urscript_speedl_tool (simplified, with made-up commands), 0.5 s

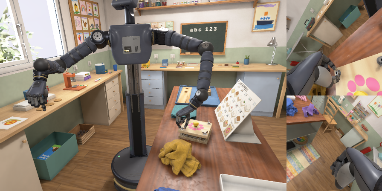R -502 334 805, -1 100 0, 6 0 -100, 0, tips 21 44 80, 17 48 125, 6 43 74, -10 40 66, -22 39 60. L 213 555 964, -3 98 -18, 98 -1 -18, 7, tips 15 -31 124, 15 -63 125, 6 -43 74, -10 -40 66, -21 -39 60. Base. Camera 629, -2 34 94, 100 5 0

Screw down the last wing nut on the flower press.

right: speedl(in_tool([0.000, 0.000, 0.000, 0.00, 0.00, 0.00]), a=5)
right: rq_move(255)
right: set_thumb([0.000, 0.000, 0.000])
right: set_index([0.000, 0.000, 0.000])
right: set_middle([0.000, 0.000, 0.000])
right: set_ring([0.000, 0.000, 0.000])
right: set_little([0.000, 0.000, 0.000])
left: speedl(in_tool([0.001, -0.001, 0.000, 0.02, 0.01, 0.10]), a=5)
left: rq_move(243)
left: set_thumb([-0.001, -0.003, 0.000])
left: set_index([0.000, 0.000, 0.000])
left: set_middle([0.000, 0.000, 0.000])
left: set_ring([0.000, 0.000, 0.000])
left: set_little([0.000, 0.000, 0.000])
set_base([0.000, 0.000, 0.000])
